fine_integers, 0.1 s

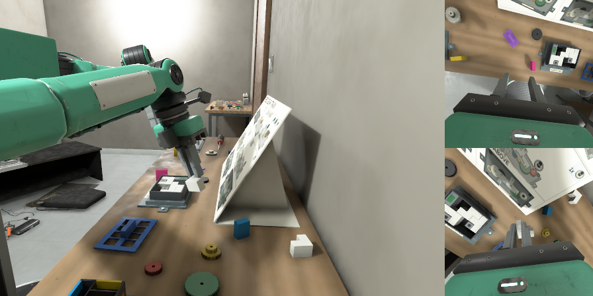R 607 -116 918, 31 8 -95, 79 -58 21, 11. L 435 185 973, 27 -4 -96, 0 -100 4, 43. Base. Camera 696 -688 1124, -5 97 -25, 100 6 2
60686,-11585,91757,26790,13998,4863,1085,43527,18532,97298,30720,92,4210,4336,0,0,0

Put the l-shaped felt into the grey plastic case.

58672,-9062,91725,29053,10512,4733,858,43531,18540,97297,30716,93,4215,4336,2,0,2
